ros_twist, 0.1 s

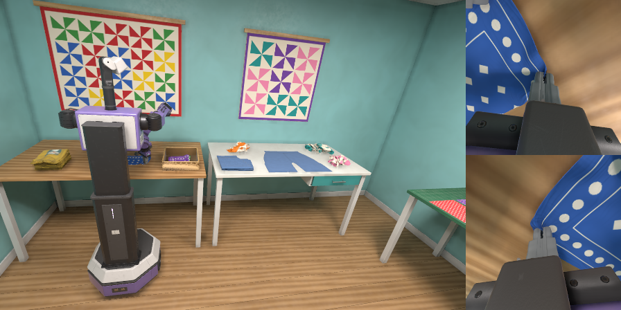R 494 -127 16, 11 -11 -99, -67 73 -16, 2. L 359 -129 16, 18 1 -98, -70 -70 -14, 2. Base. Camera -1443 -433 881, 89 -22 -39, -20 -98 9

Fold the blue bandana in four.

right_twist: {linear: {x: -0.012, y: 0.005, z: 0.026}, angular: {x: 0.03, y: 0.01, z: 0.00}}
right_gripper: {position: 0.000}
left_twist: {linear: {x: 0.000, y: 0.000, z: 0.000}, angular: {x: 0.00, y: 0.00, z: 0.00}}
left_gripper: {position: 0.000}
cmd_vel: {linear: {x: 0.000, y: 0.000}, angular: {z: 0.00}}
